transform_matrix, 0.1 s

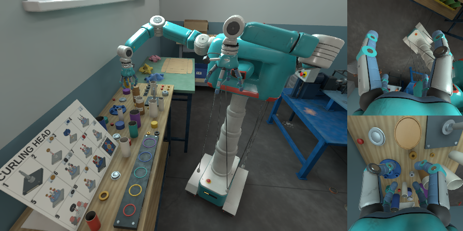R 329 -636 158, 0 1 -100, 44 90 1, 55, tips 0 -34 123, 34 0 123, 0 34 123, -34 0 123. L 418 -23 356, 0 0 -100, 0 -100 0, 126, tips 0 73 123, 73 0 123, 0 -73 123, -73 0 123. Base. Camera 1102 139 663, -71 -41 -57, -51 86 2
right matrix: -0.900 0.436 0.001 0.329 0.436 0.900 0.010 -0.636 0.004 0.009 -1.000 0.158; gripper: 0.055; thumb: 0.000 -0.034 0.123; index: 0.034 0.000 0.123; middle: 0.000 0.034 0.123; ring: -0.034 0.000 0.123
left matrix: 1.000 0.000 -0.001 0.418 0.000 -1.000 0.000 -0.023 -0.001 0.000 -1.000 0.356; gripper: 0.126; thumb: 0.000 0.073 0.123; index: 0.073 0.000 0.123; middle: 0.000 -0.073 0.123; ring: -0.073 0.000 0.123
base: 0.000 0.000 0.000

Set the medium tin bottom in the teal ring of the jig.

right matrix: -0.896 0.445 0.007 0.353 0.445 0.896 0.015 -0.620 0.001 0.016 -1.000 0.159
left matrix: 1.000 0.000 -0.001 0.418 0.000 -1.000 0.000 -0.022 -0.001 0.000 -1.000 0.356
